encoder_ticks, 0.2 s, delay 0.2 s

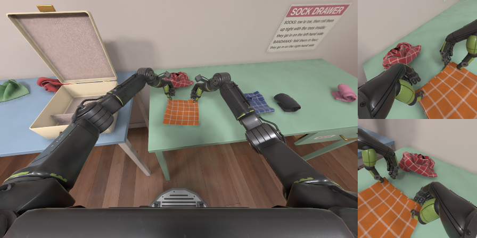R joints 54 16 -36 63 49 -66 18, 648 -91 217, -13 34 -93, 98 20 -6, 25, tips 15 27 124, 21 66 125, 4 67 125, -13 67 121, -28 69 109. L joints 70 13 -65 45 76 -53 11, 669 45 221, -17 -32 -93, -94 33 5, 25, tips 15 -27 124, 21 -67 125, 4 -67 125, -13 -67 122, -27 -69 109. Torso joints 396. Base. Head 0 52. Camera 100 0 719, 61 0 -79, 0 -100 0
2663,2228,1634,2760,2611,1297,2255,25,15,27,124,21,66,125,4,67,125,-13,67,121,-28,69,109,2841,2201,1312,2566,2916,1444,2174,25,15,-27,124,21,-67,125,4,-67,125,-13,-67,122,-27,-69,109,396,0,0,2048,2048,2639

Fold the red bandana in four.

2646,2243,1654,2790,2608,1368,2224,25,15,27,124,21,67,125,4,67,125,-13,67,121,-28,69,109,2836,2231,1309,2604,2932,1524,2146,26,15,-27,124,21,-67,125,4,-67,125,-12,-68,121,-27,-69,109,396,0,0,2048,2048,2639
